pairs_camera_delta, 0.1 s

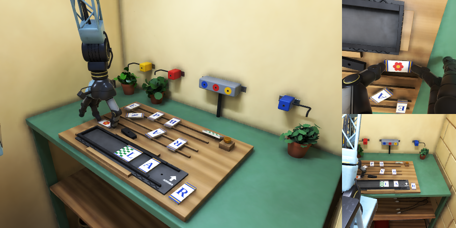R -261 25 999, 0 90 44, -80 -27 54, 65, tips 0 -46 172, 30 114 165, 0 41 174, -30 113 166. Camera 1330, 1 -89 -45

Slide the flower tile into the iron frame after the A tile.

position x=-15 y=-4 z=+10 rotation rx=+0.1 ry=-0.1 rz=+0.0 grip=-15 thumb thumb_x=+0 thumb_y=+4 thumb_z=+0 index index_x=+0 index_y=-8 index_z=+5 middle middle_x=+0 middle_y=-3 middle_z=+0 ring ring_x=+0 ring_y=-5 ring_z=+4
